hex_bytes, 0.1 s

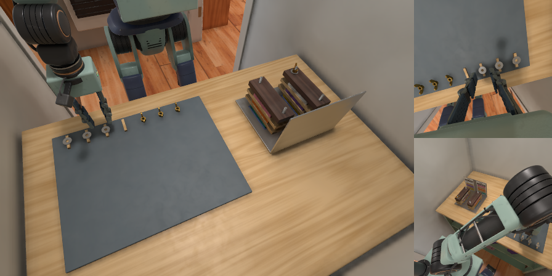R -282 531 391, 0 100 0, -93 0 -37, 36. Base. Camera 605, 4 84 53, 100 -5 0

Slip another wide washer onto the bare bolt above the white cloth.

8007FF853800800800BD3800800800
